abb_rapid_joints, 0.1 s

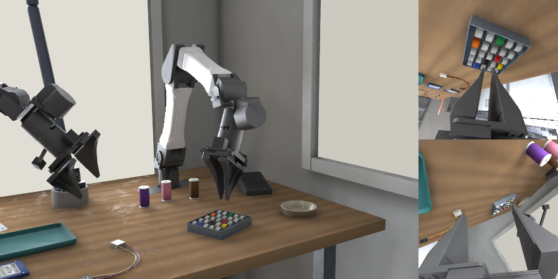R joints 51 -28 139 25 87 34, 217 -55 106, 40 57 -72, -41 81 42, 75. L joints 11 18 95 53 65 -57, 433 187 72, 14 -46 -88, 95 32 -2, 14. Camera 1187 -531 376, -74 66 -16, 67 74 -2
T_ROB_R: MoveAbsJ [50.9,-27.9,139.0,24.8,87.1,33.7], vmax, fine, tool0;
T_ROB_R: g_MoveTo 75.0;
T_ROB_L: MoveAbsJ [11.0,18.1,95.1,52.6,64.5,-56.6], vmax, fine, tool0;
T_ROB_L: g_MoveTo 13.9;

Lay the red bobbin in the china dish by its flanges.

T_ROB_L: MoveAbsJ [12.3,23.7,88.7,56.6,64.5,-63.1], vmax, fine, tool0;
